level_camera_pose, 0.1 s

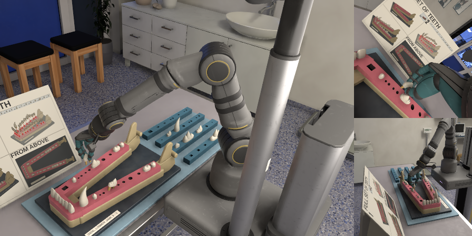R -240 666 786, 1 100 1, -84 0 54, 8, tips 13 29 105, 20 50 106, 5 50 106. Base. Camera 1608, 4 54 84, 100 -7 0
R440666446501600501416500554008t500500500i500500500m500500500 B500500500

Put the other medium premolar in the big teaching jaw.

R439670444500600500415500553000t501508497i499496499m500496498
